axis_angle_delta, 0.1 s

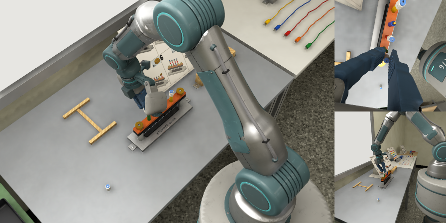R 497 1 155, -23 -16 -96, -97 -9 25, 13. Camera -98 416 1187, 43 -36 -82, -64 -77 0

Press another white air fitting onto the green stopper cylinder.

position: 0.0 -0.1 0.0; rotation: 0.27 -0.94 -0.20 0.1; gripper: 0.0
